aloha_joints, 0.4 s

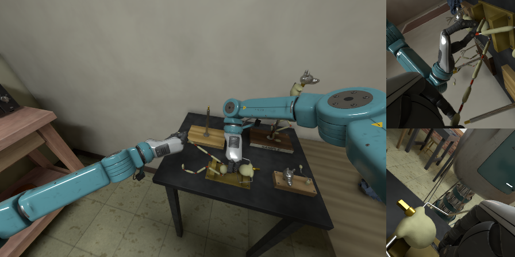R joints 100 23 -120 65 -44 91 51, 458 -191 912, -5 -4 -100, -94 34 3, 0, tips 15 46 124, 21 54 126, 4 53 125. L joints 56 38 -69 110 3 -12 -15, 547 -2 1021, 91 -33 -24, 27 93 -24, 2, tips 16 -35 124, 16 -60 125, 7 -44 74. Torso joints 313. Base. Head -6 40. Camera 150 -8 1379, 76 -8 -64, -10 -99 0
[0.977, 0.657, -1.212, 1.917, 0.057, -0.207, -0.270, 0.02, 0.016, -0.035, 0.124, 0.016, -0.060, 0.125, 0.007, -0.044, 0.074, 1.744, 0.407, -2.103, 1.130, -0.762, 1.585, 0.890, 0.00, 0.015, 0.046, 0.124, 0.021, 0.054, 0.126, 0.004, 0.053, 0.125, 0.313, 0.000, 0.000, 0.000, -0.105, 0.697]

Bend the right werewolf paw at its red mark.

[1.341, 0.685, -1.544, 1.943, 0.198, -0.307, -0.367, 0.00, 0.015, -0.042, 0.122, 0.017, -0.053, 0.123, 0.007, -0.044, 0.070, 1.733, 0.404, -2.106, 1.122, -0.765, 1.580, 0.883, 0.00, 0.016, 0.050, 0.122, 0.021, 0.048, 0.124, 0.004, 0.051, 0.125, 0.313, 0.000, 0.000, 0.000, -0.102, 0.696]
